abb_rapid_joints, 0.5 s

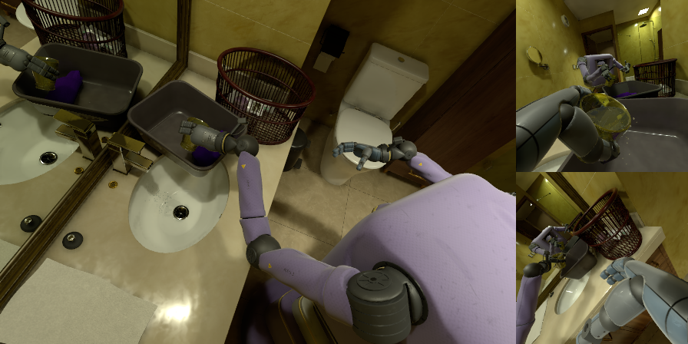R joints 23 42 -30 118 -103 45 -111, 440 -93 189, -20 96 -19, 92 12 -37, 83, tips 17 -11 104, 26 92 107, 7 92 107. L joints 44 14 -17 80 -29 -70 87, 696 356 178, 64 8 -77, -34 -87 -37, 49, tips 16 -8 105, 26 -73 106, 7 -73 106. Torso joints 353. Camera 136 612 937, 39 -42 -82, -44 -87 23
T_ROB_R: MoveAbsJ [23.1,41.6,-30.0,118.3,-102.7,44.6,-110.7], vmax, fine, tool0;
T_ROB_R: g_MoveTo 82.6;
T_ROB_R: Set_thumb [16.7,-10.8,104.2];
T_ROB_R: Set_index [26.3,91.8,106.6];
T_ROB_R: Set_middle [7.2,91.8,106.6];
T_ROB_L: MoveAbsJ [43.7,14.3,-16.8,79.6,-29.2,-69.6,87.3], vmax, fine, tool0;
T_ROB_L: g_MoveTo 48.8;
T_ROB_L: Set_thumb [16.4,-8.2,105.1];
T_ROB_L: Set_index [26.3,-72.6,106.1];
T_ROB_L: Set_middle [7.2,-72.6,106.1];
Set_torso [352.6];

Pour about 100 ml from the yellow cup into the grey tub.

T_ROB_L: MoveAbsJ [46.2,14.2,-21.4,76.1,-33.8,-73.1,81.2], vmax, fine, tool0;
T_ROB_L: g_MoveTo 34.2;
T_ROB_L: Set_thumb [18.7,-37.1,100.1];
T_ROB_L: Set_index [26.3,-50.7,101.1];
T_ROB_L: Set_middle [7.2,-59.7,104.1];
